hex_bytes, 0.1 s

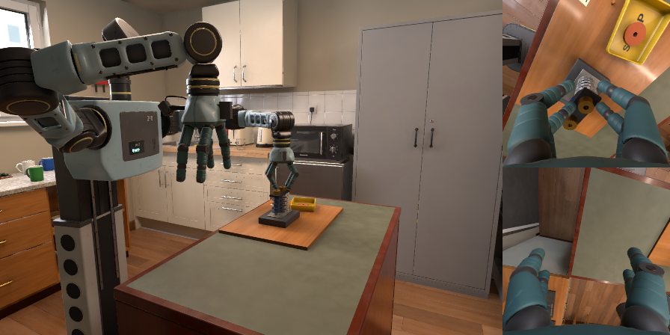R -87 109 613, 0 100 0, 27 0 96, 112, tips 19 -66 131, 19 66 131, -19 66 131, -19 -66 131. L 104 263 1129, 0 100 0, 100 0 10, 31, tips 19 23 131, 19 -24 131, -19 -24 131, -19 23 131. Base. Camera 1253, 0 18 98, 100 1 0

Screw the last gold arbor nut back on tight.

8008008008008008000008008008008008008008008008008008008007FE7CC803800800557B9B800800800800800800800800800800800800800800800
